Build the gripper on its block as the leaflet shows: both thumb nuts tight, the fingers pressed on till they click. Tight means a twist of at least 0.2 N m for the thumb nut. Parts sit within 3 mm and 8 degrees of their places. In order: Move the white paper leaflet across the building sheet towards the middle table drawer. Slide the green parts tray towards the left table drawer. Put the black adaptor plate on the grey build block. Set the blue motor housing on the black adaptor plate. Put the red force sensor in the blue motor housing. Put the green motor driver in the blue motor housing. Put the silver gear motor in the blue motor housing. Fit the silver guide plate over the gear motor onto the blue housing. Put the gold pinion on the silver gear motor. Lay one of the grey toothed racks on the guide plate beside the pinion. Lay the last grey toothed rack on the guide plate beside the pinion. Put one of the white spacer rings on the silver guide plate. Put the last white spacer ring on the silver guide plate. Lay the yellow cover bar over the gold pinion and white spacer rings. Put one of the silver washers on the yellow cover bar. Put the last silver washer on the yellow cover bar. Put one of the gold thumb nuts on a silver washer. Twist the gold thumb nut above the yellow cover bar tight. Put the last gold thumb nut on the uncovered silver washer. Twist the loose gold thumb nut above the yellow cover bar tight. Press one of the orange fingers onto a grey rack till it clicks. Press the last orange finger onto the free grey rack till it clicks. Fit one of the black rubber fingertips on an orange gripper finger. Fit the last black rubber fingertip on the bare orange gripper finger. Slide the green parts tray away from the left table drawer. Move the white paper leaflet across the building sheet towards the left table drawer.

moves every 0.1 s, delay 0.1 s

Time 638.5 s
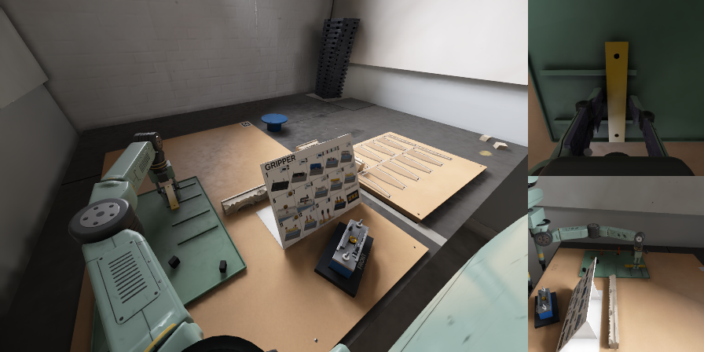C539 R397640394500600500416500446039e422580307

hold
hold
hold
hold
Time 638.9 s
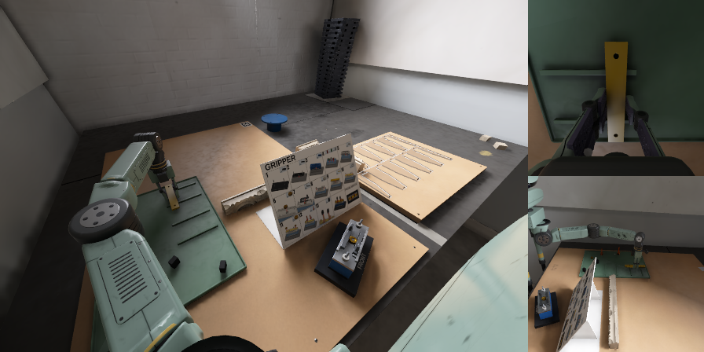C539 R396640394500600500416500446029e422580307

hold
hold
R500490500
R503480498500501500500
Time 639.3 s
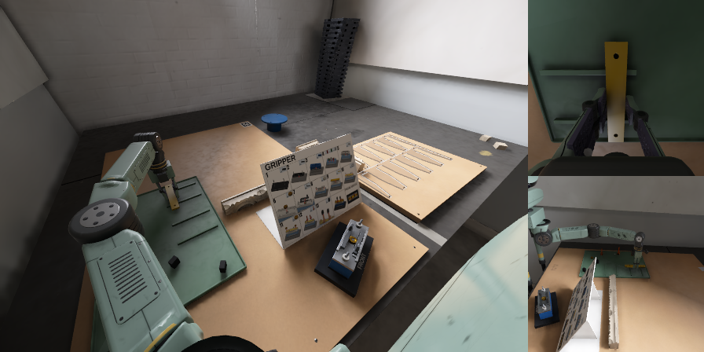C539 R397639394500600500416500446029e422580307

R512471492500503500500
R522466485500505500500
R530467479499507500500
R536471476499509499500
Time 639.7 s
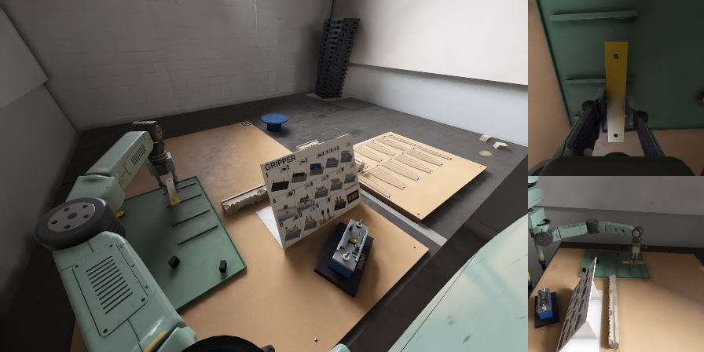C539 R403626389499600500413499451029e418574301

R541472475499509499500
R541472474499509499500
R542471475500510499500
R541472476499509499500e495490485
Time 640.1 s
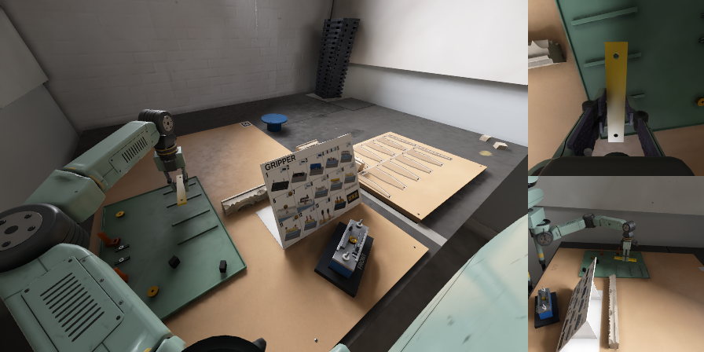C539 R421614378499600500407499464029e412566290

R541472477499509499500e498489490
R542472478499510499500
R542472478499509499500
R544471479499510499500
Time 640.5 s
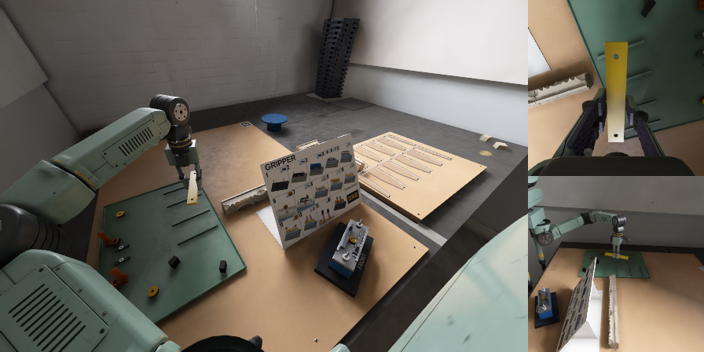C539 R439602368499600500402499478029e411560285

R544471480499510499500
R545471481499510499500
R545471481500509500500
R543471482500509500500
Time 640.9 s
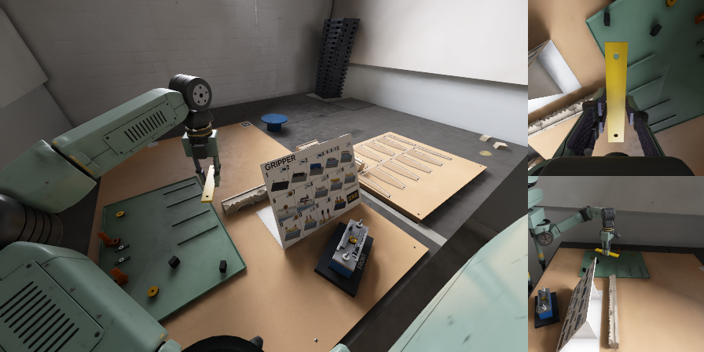C539 R458590360499600500400499493029e413553285

R543470483499509499500
R544470484499510499500
R546474484500510499500
R548480484500510499500
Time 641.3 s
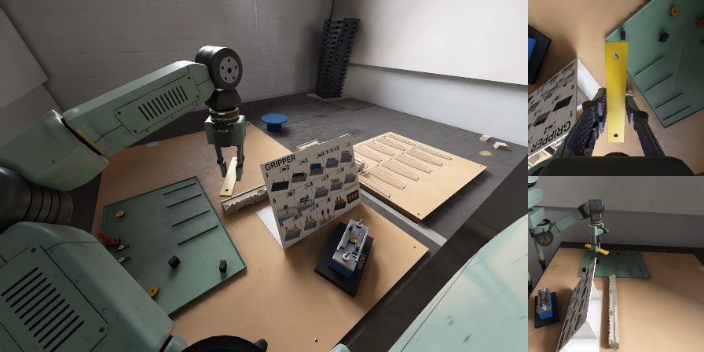C539 R477577352499600500400499507029e419545288

R551490484500511500500
R550501485499511500500e519496521
R549512486499510499500
R548521487500510499500
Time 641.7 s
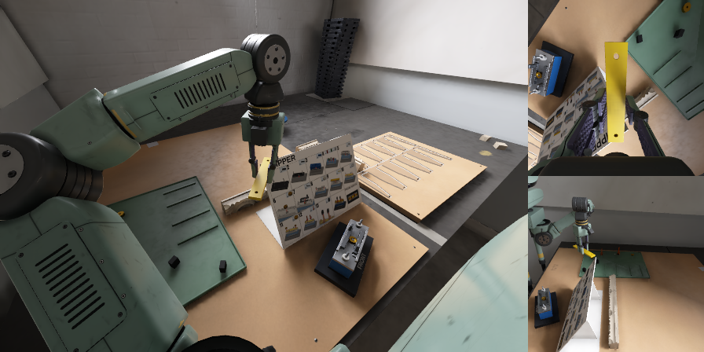C539 R500574345499600500403499523029e428540296

R546526488500509499500e517513528
R545528489500509499500e520521534
R545529491500509499500e524516531
R546529491500510499500e529510527
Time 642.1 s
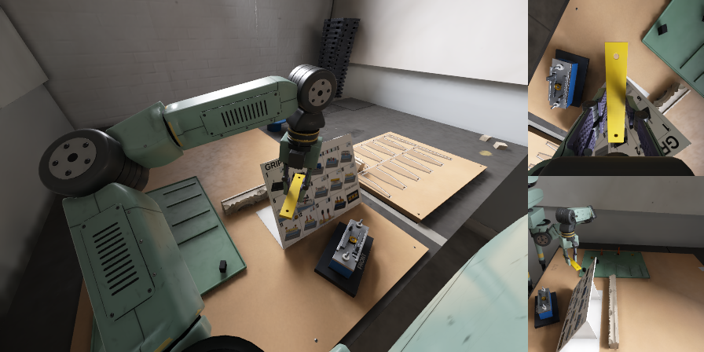C539 R520586340499600500407499537029e436545308

R546529491500509500500e531507525
R546529492500509499500
R546528494500509499500
R544527494501509499500
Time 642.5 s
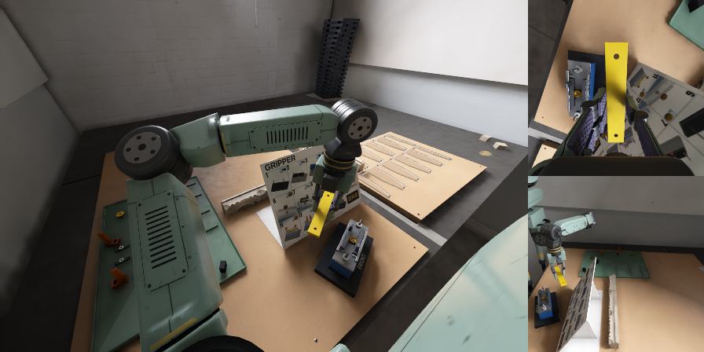C539 R540599337499600500413499550029e450549320

R540524495501508499500
R533520496500506499500
R523514498500504499500
R513509500500503499500
